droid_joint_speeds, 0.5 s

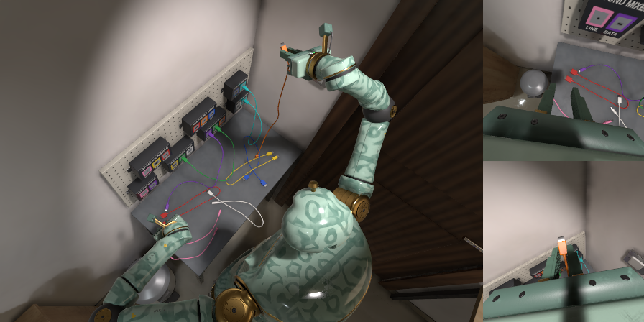R joints 142 46 -78 97 116 -122 95, 487 -275 1526, 88 -15 -46, -17 -99 0, 15. L joints 96 61 -110 135 72 -90 119, 426 257 992, 49 8 -87, 17 -99 1, 30. Torso joints 377. Base. Camera 103 288 2103, 29 -36 -89, -63 -77 11

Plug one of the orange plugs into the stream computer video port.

[0.00, 0.00, 0.00, 0.00, 0.00, 0.00, 0.00, 1.00, 0.00, 0.00, 0.00, 0.00, 0.00, 0.00, 0.00, 0.73, 0.000, 0.000, 0.000, 0.000]
